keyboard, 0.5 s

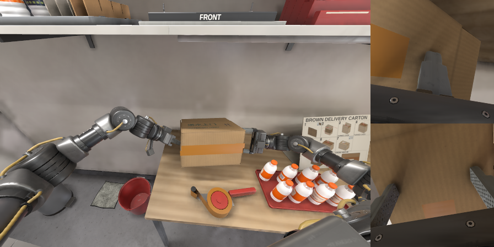R 266 465 462, -99 3 13, -2 93 -37, 100. L -38 466 447, 64 72 28, -64 29 71, 0. Base. Head -17 38. Camera 661, 0 61 79, 100 0 0

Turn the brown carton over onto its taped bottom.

R> a14 s2 i37 q5 j2 x1 L> a12 s11 q2
